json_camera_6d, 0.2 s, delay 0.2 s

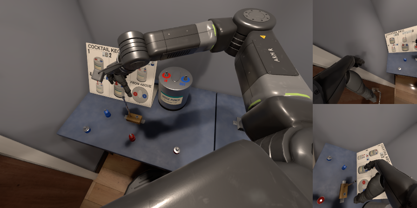R -142 -68 519, 0 58 81, -72 -56 40, 92, tips 15 -8 124, 23 98 125, 6 102 125, -10 40 66, -22 39 60. L -464 -62 103, 0 58 81, 40 75 -53, 96, tips 15 12 123, 21 -106 124, 4 -106 125, -13 -107 122, -28 -104 102. Base. Head -23 54. Camera 661, 0 -58 -81
{"right": {"position": [-0.142, -0.068, 0.519], "rotation": [-0.692, 0.587, -0.419, -0.722, -0.565, 0.400], "gripper": 0.092, "thumb": [0.015, -0.008, 0.124], "index": [0.023, 0.098, 0.125], "middle": [0.006, 0.102, 0.125], "ring": [-0.010, 0.040, 0.066], "little": [-0.022, 0.039, 0.060]}, "left": {"position": [-0.464, -0.062, 0.103], "rotation": [0.918, -0.321, 0.233, 0.397, 0.746, -0.534], "gripper": 0.096, "thumb": [0.015, 0.012, 0.123], "index": [0.021, -0.106, 0.124], "middle": [0.004, -0.106, 0.125], "ring": [-0.013, -0.107, 0.122], "little": [-0.028, -0.104, 0.102]}, "base": [0.000, 0.000, 0.000], "head": [-0.408, 0.950]}

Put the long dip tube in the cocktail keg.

{"right": {"position": [-0.147, -0.053, 0.551], "rotation": [-0.685, 0.593, -0.423, -0.728, -0.558, 0.397], "gripper": 0.055, "thumb": [0.015, 0.013, 0.124], "index": [0.024, 0.079, 0.126], "middle": [0.006, 0.082, 0.125], "ring": [-0.010, 0.040, 0.066], "little": [-0.022, 0.039, 0.060]}, "left": {"position": [-0.465, -0.062, 0.104], "rotation": [0.918, -0.321, 0.233, 0.397, 0.747, -0.534], "gripper": 0.096, "thumb": [0.015, 0.012, 0.123], "index": [0.021, -0.106, 0.124], "middle": [0.004, -0.106, 0.125], "ring": [-0.013, -0.107, 0.122], "little": [-0.028, -0.104, 0.102]}, "base": [0.000, 0.000, 0.000], "head": [-0.408, 0.950]}
